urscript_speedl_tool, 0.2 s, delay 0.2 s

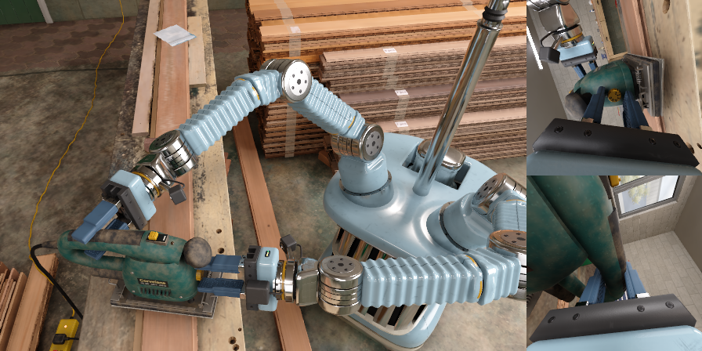R -284 526 358, -47 4 -88, -11 -99 1, 35. L -104 592 339, -99 8 14, 2 91 -41, 34. Camera 1438, -1 72 69, 100 1 0

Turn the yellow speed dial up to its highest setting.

speedl(in_tool([0.000, 0.000, 0.000, 0.00, 0.00, 0.00]), a=5) # right
rq_move(255) # right
speedl(in_tool([0.000, 0.002, -0.051, 0.00, 0.00, 0.00]), a=5) # left
rq_move(163) # left
